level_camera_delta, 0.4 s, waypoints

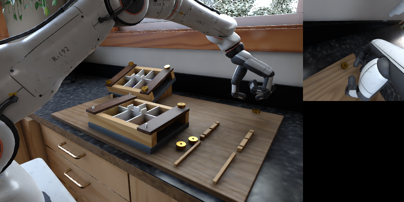R 367 261 723, -2 100 -2, 98 2 -20, 16, tips 24 40 154, 24 93 156, 9 61 105, -14 57 93, -31 55 84. Base. Camera 334, -1 33 94, 100 3 0

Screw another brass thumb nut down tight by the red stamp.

R536528511503479498499t499500500i500500501m500500500r500500500l501500500 B500500500
